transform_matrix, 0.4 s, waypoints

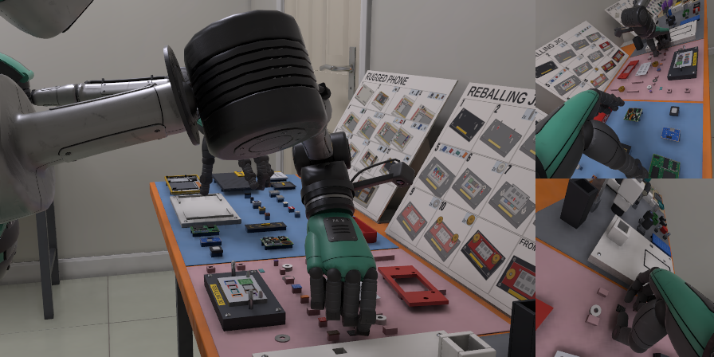R 543 -92 3, 0 -5 -100, -11 -99 5, 7, tips 18 31 106, 18 63 107, 7 43 73, -10 41 65, -21 39 59. L 478 321 89, 0 -30 -96, -63 75 -23, 96, tips 15 12 123, 21 -106 124, 4 -106 125, -13 -107 122, -28 -104 102. Base. Camera 276 -734 335, 24 95 -21, 97 -25 0
right matrix: 0.994 -0.113 -0.004 0.543 -0.113 -0.993 -0.046 -0.092 0.001 0.046 -0.999 0.003; gripper: 0.007; thumb: 0.018 0.031 0.106; index: 0.018 0.063 0.107; middle: 0.007 0.043 0.073; ring: -0.010 0.041 0.065; little: -0.021 0.039 0.059
left matrix: -0.780 -0.625 0.000 0.478 -0.597 0.745 -0.296 0.321 0.185 -0.231 -0.955 0.089; gripper: 0.096; thumb: 0.015 0.012 0.123; index: 0.021 -0.106 0.124; middle: 0.004 -0.106 0.125; ring: -0.013 -0.107 0.122; little: -0.028 -0.104 0.102
base: 0.000 0.000 0.000

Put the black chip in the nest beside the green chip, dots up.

right matrix: 0.994 -0.110 -0.009 0.543 -0.110 -0.993 -0.036 -0.092 -0.005 0.037 -0.999 -0.008; gripper: 0.005; thumb: 0.018 0.033 0.105; index: 0.018 0.059 0.106; middle: 0.007 0.044 0.073
base: 0.001 0.000 0.000
